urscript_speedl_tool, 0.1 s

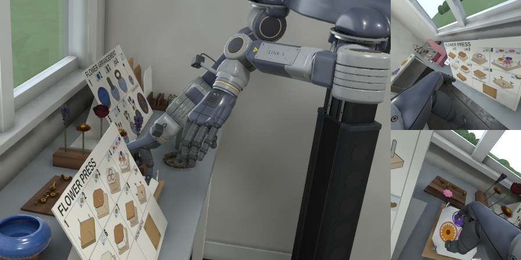R -109 661 1273, -2 99 -14, -95 2 30, 39, tips 15 10 125, 15 84 126, 6 43 74, -10 40 66, -22 39 59. L 48 464 1048, -1 100 1, 59 0 81, 96, tips 15 12 123, 21 -106 124, 4 -106 125, -13 -107 122, -28 -104 102. Base. Camera 730, 3 37 93, 100 -9 0

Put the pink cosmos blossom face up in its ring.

speedl(in_tool([0.019, 0.119, -0.152, 0.52, -0.08, 0.03]), a=5) # right
rq_move(152) # right
set_thumb([0.000, 0.000, 0.000]) # right
set_index([0.000, 0.000, 0.000]) # right
set_middle([0.000, 0.000, 0.000]) # right
set_ring([0.000, 0.000, 0.000]) # right
set_little([0.000, 0.000, 0.000]) # right
speedl(in_tool([0.000, 0.000, 0.000, 0.00, 0.00, 0.00]), a=5) # left
rq_move(0) # left
set_thumb([0.000, 0.000, 0.000]) # left
set_index([0.000, 0.000, 0.000]) # left
set_middle([0.000, 0.000, 0.000]) # left
set_ring([0.000, 0.000, 0.000]) # left
set_little([0.000, 0.000, 0.000]) # left
set_base([0.000, 0.000, 0.00])
